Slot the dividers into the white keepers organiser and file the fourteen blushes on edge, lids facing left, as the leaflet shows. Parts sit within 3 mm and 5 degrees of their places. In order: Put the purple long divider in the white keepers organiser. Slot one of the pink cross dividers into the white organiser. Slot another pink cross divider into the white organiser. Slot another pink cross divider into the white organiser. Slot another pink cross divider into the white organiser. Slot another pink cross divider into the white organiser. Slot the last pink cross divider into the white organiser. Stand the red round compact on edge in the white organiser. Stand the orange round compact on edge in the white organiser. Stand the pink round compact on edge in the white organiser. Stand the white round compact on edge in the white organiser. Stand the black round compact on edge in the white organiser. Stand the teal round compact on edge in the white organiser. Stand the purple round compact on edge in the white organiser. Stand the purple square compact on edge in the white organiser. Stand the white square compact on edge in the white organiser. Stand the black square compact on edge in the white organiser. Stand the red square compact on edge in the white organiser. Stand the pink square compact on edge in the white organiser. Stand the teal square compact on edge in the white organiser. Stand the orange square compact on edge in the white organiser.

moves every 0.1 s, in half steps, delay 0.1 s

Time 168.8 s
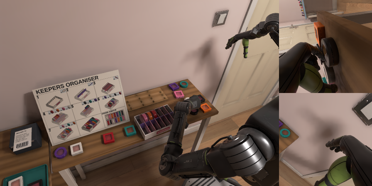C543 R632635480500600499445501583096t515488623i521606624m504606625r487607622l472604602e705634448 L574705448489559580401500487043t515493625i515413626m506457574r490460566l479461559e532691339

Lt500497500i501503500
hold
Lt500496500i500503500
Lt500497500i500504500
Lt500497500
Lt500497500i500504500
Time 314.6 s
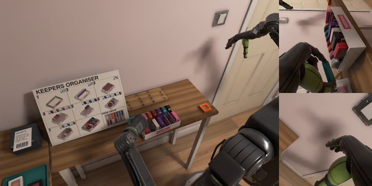C543 R632635479500600499445501583096t515488623i521606624m504606625r487607622l472604602e705634448 L494686393470565570416517449033t515487624i515424625m507455563r490458556l478459551e521678288

L533478512490476472500
L531478512490476472500
L531478512488478472500
L531480512488478472500
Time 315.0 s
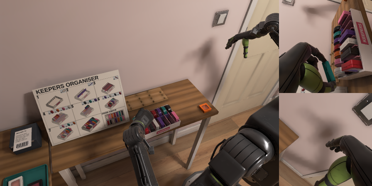C543 R632635479500600499445501583096t515488623i521606624m504606625r487607622l472604602e705634448 L501682396474576559431528433033t515487624i515424625m507455563r490458556l478459551e519675288

L531482512490478472500
L531484512490478472500
L531484512490478472500
L529486512490478472500
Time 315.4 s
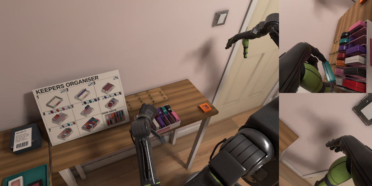C543 R632635479500600499445501583096t515488623i521606624m504606625r487607622l472604602e705634448 L507678398482586548450534420033t515487624i515424625m507455563r490458556l478459551e516673290

L529486512488476472500
L529488512488476472500
L529490512490478472500
L531490512490478472500
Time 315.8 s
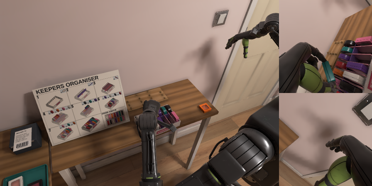C543 R632635479500600499445501583096t515488623i521606624m504606625r487607622l472604602e705634448 L514676401493592538472535411033t515487624i515424625m507455563r490458556l478459551e514673295

L529492512490476472500
L529494510488478472500
L529494510488478472500
L529496512490478472500e505518537
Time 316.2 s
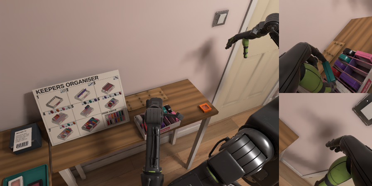C543 R632635479500600499445501583096t515488623i521606624m504606625r487607622l472604602e705634448 L521675404507595530495530405033t515487624i515424625m507455563r490458556l478459551e513675302

L529498512490476472500
L529498510488476472500
L527498510488478472500
L527498510490478472500
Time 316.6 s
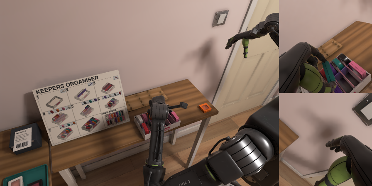C543 R632635480500600499445501583096t515488623i521606624m504606625r487607622l472604602e704634448 L528675406523594524517521404033t515487624i515424625m507455563r490458556l478459551e514678309

L525500509490478472500
L523504507487478474500
L521512507489480478500
L523522507492486481500
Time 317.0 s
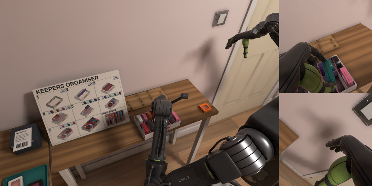C543 R632635480500600499445501583096t515488623i521606624m504606625r487607622l472604602e704634448 L534675409538590521536507407033t515487624i515424625m507455563r490458556l478459551e516681316

L516528504497492490500
L506530499
L501520496500500500500
L500506498
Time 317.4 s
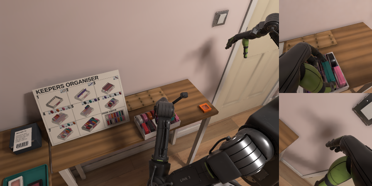C543 R632635480500600499445501583096t515488623i521606624m504606625r487607622l472604602e704634448 L537681410545587521543500410033t515487624i515424625m507455563r490458556l478459551e519685316

hold
hold
L500502498
L498508498500498498500
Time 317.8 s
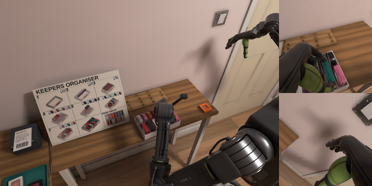C543 R632635480500600499445501583096t515488623i521606624m504606625r487607622l472604602e704634448 L537682410545587521543500410033t515487624i515424625m507455563r490458556l478459551e520685315

L498522498
L500534498
L500538498502500500500
L500534498
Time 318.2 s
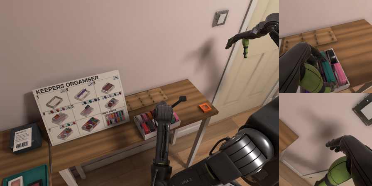C543 R632635480500600499445501583096t515488623i521606624m504606625r487607622l472604602e704634448 L537687410545587521543499410033t515487624i515424625m507455563r490458556l478459551e522686313

L500524498
L500514498
hold
L500500498
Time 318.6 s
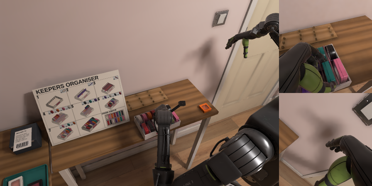C543 R632635480500600499445501583096t515488623i521606624m504606625r487607622l472604602e704634448 L537693410545586522543500410033t515487624i515424625m507455563r490458556l478459551e524688310

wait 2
Lt500492499i501508499
Lt500501500i500501500
Lt500502500i500498500
Lt500503500i500496500
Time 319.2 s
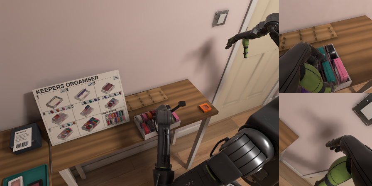C543 R632635480500600499445501583096t515488623i521606624m504606625r487607622l472604602e704634448 L537693410545586522543500410034t515488624i515423625m507455563r490458556l478459551e524688310

hold
hold
Lt500499500i500498500m500500501r500500501l500500501
Lm500501505r500500503l500500503
L500494498m500501506r500501503l500501503
